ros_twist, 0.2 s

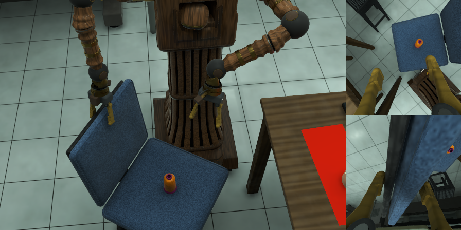R 413 -408 870, 29 -10 -95, 53 84 8, 73. L 498 -9 920, 36 -21 -91, -48 -88 1, 90. Camera 1376 -153 2183, -58 2 -81, 8 100 -4

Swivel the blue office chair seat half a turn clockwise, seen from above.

right_twist: {linear: {x: -0.137, y: 0.121, z: 0.000}, angular: {x: 0.03, y: 0.04, z: -0.70}}
right_gripper: {position: 0.068}
left_twist: {linear: {x: -0.049, y: 0.219, z: 0.087}, angular: {x: 0.02, y: 0.00, z: 0.24}}
left_gripper: {position: 0.090}
